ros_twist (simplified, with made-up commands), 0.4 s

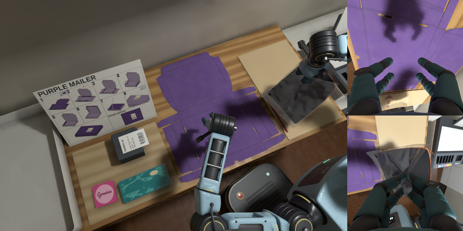R 409 -151 292, -8 -36 -93, -19 -91 37, 0, tips 18 -3 130, 19 9 133, -19 6 132, -19 -7 133. L 471 212 133, 19 -20 -96, 98 -1 20, 49, tips 19 33 131, 19 -32 131, -19 -32 131, -19 33 131. Base. Camera 310 518 1030, 31 -21 -93, -56 -83 0

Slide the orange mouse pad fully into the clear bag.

right_twist: {linear: {x: 0.000, y: 0.000, z: 0.000}, angular: {x: 0.00, y: 0.00, z: 0.00}}
right_gripper: {position: 0.000}
right_thumb: {thumb_x: 0.000, thumb_y: 0.000, thumb_z: 0.000}
right_index: {index_x: 0.000, index_y: 0.000, index_z: 0.000}
right_middle: {middle_x: 0.000, middle_y: 0.000, middle_z: 0.000}
right_ring: {ring_x: 0.000, ring_y: 0.000, ring_z: 0.000}
left_twist: {linear: {x: 0.000, y: 0.000, z: 0.000}, angular: {x: 0.00, y: 0.00, z: 0.00}}
left_gripper: {position: 0.050}
left_thumb: {thumb_x: 0.000, thumb_y: 0.000, thumb_z: 0.000}
left_index: {index_x: 0.000, index_y: 0.000, index_z: 0.000}
left_middle: {middle_x: 0.000, middle_y: 0.000, middle_z: 0.000}
left_ring: {ring_x: 0.000, ring_y: 0.000, ring_z: 0.000}
cmd_vel: {linear: {x: 0.000, y: 0.000}, angular: {z: 0.000}}
